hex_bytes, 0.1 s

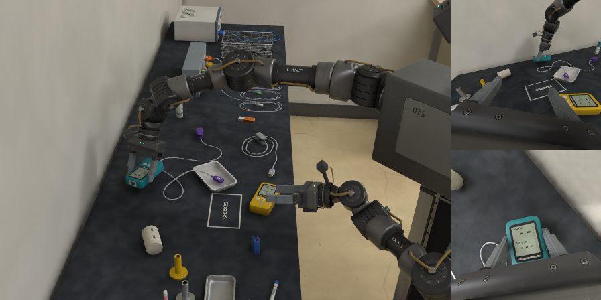R -249 1023 1463, -19 91 -38, -88 1 47, 65. L 154 924 1243, -94 19 29, 33 34 88, 95. Camera 1075, 1 53 85, 100 -2 0

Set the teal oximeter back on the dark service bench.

7D07FD86080080080080B800800800800800800236
